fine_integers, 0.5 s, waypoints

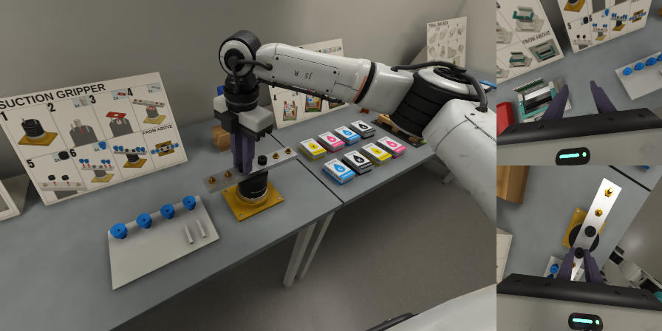R 524 -148 148, 0 1 -100, -90 -44 0, 23. L 456 406 212, 54 -5 -84, -10 -100 0, 55. Base. Camera 148 -28 522, 68 -24 -69, -34 -94 0
52432,-14819,14758,-26592,16629,28,2251,45601,40628,21178,29832,-1462,8860,5480,0,0,0

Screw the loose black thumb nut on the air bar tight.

52365,-14704,14775,-19642,24505,114,1488,45605,40664,21172,29812,-1695,8859,5480,9,9,0
